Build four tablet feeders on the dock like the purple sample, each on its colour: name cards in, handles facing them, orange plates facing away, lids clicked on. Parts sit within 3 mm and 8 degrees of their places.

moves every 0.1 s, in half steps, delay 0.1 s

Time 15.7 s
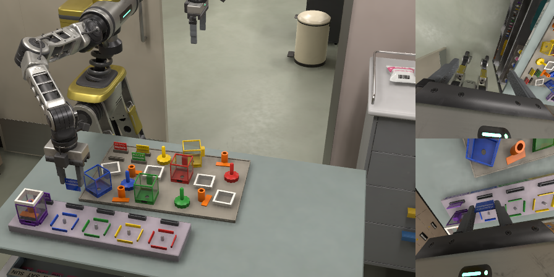C533 R402750569500600500597500476043e371680632 L490704720500600500476500403110e484657792

R499530498
R500516500
R500506500
hold
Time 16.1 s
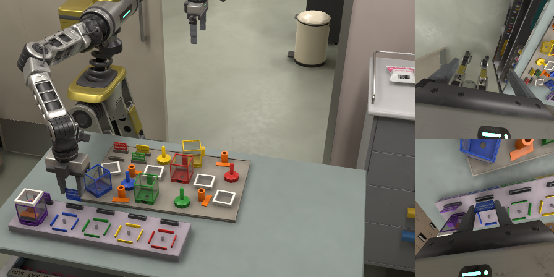C533 R402757568500600500597500477043e372683631 L490704720500600500476500403110e484657792

hold
R500504500
R500508500
R500516500
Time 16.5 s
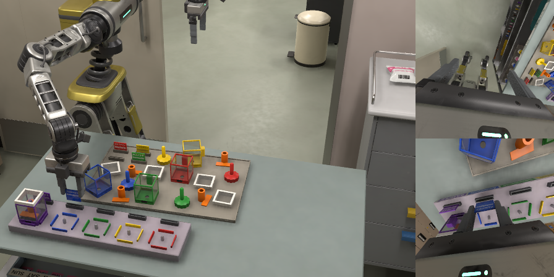C533 R402758568500600500597500477043e372683631 L490704720500600500476500403110e484657792

R500522500
R500526500
R500524500
R500518500
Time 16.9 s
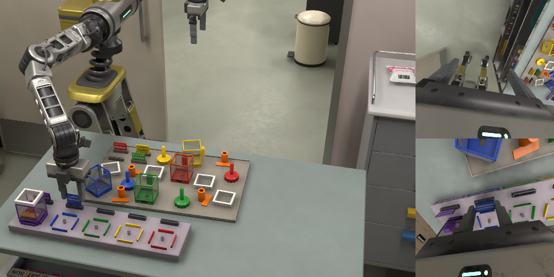C533 R402763568500600500597500477043e373685630 L490704720500600500476500403110e484657792

R500514500
hold
hold
hold
R500502500500500500512
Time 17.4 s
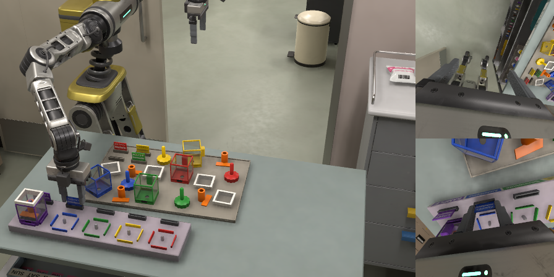C533 R402765568500600500597500476043e373686630 L490704720500600500476500403110e484657792

hold
hold
hold
hold
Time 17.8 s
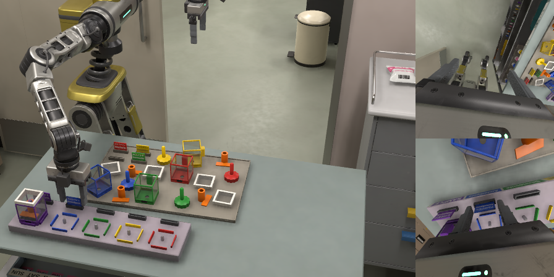C533 R402765568500600499597500476055e373686630 L490704720500600500476500403110e484657792

hold
hold
hold
hold
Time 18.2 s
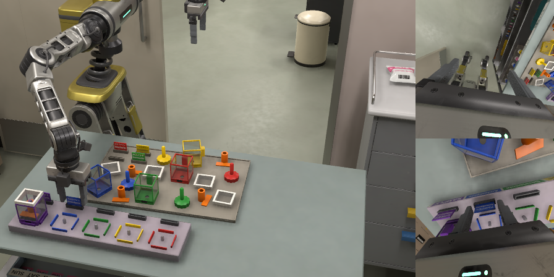C533 R402765568500600500597500476055e373686630 L490704720500600500476500403110e484657792

R500486500
R500472500
R500458500
R501456502
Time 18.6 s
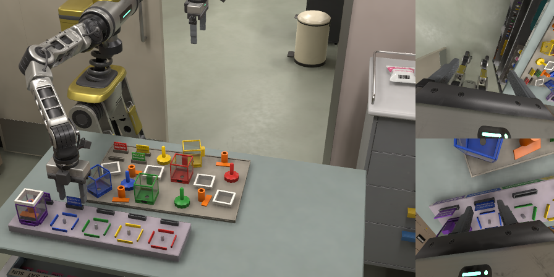C533 R402762568500600499597500477055e373685630 L490704720500600500476500403110e484657792

R509466512502508499500
R517482526502520499495
R531494546500534500500
R539498562500544500495e481468515
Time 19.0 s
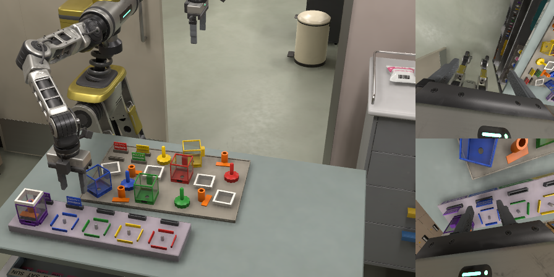C533 R404755570500600500595500470050e371680631 L490704720500600500476500403110e484657792

R550500580500556500500e483468515
R559500590500566500495
R563500595500570500500
R563500595502570499495
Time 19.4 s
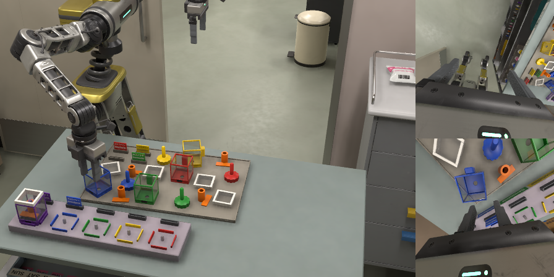C533 R416755589500600499572500431040e368671635 L490704720500600500476500403110e484657792

R563500595502570499500
R563500595500570500495
R563500597500570500500
R561502596502568499495
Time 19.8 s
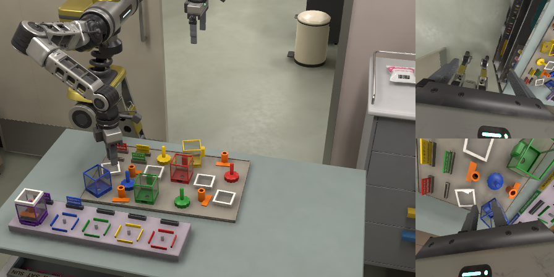C533 R427755607500600499536500407030e370668636 L490704720500600500476500403110e484657792

R554504585502562499500
R546506571500554500495
R535516553500542500500
R524528535502528499500
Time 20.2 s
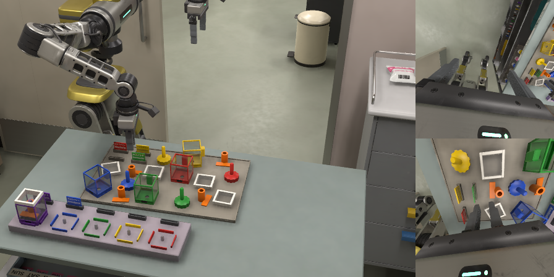C533 R439755625499600500492500400020e375669633 L490704720500600500476500403110e484657792

R513530517502514499500
R503526505
R500514500
hold
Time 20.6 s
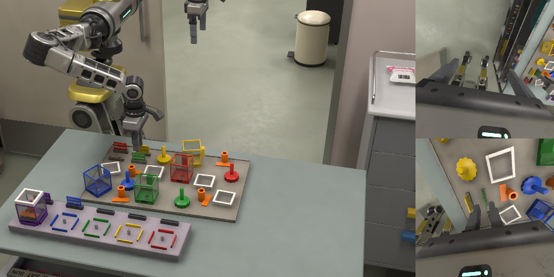C533 R442761630499600500479500402020e377675631 L490704720500600500476500403110e484657792

hold
R500508500
R500516500
R500528500
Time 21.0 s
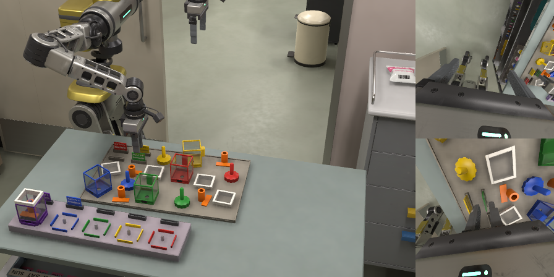C533 R442763630500600500480500402020e377675631 L490704720500600500476500403110e484657792

R500532500
R498530501
R499522498
R500512500
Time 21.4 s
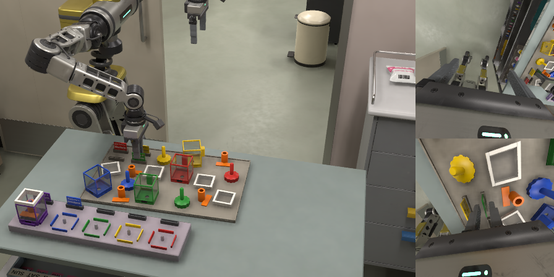C533 R442769629500600501480500402020e378679630 L490704720500600500476500403110e484657792

hold
hold
R500498500500500500480
hold
hold
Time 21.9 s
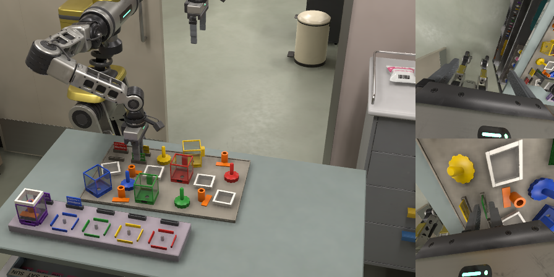C533 R442770630500600501479501402004e379680629 L490704720500600500476500403110e484657792

R500500500
hold
hold
R500486500500500500505
R499468498
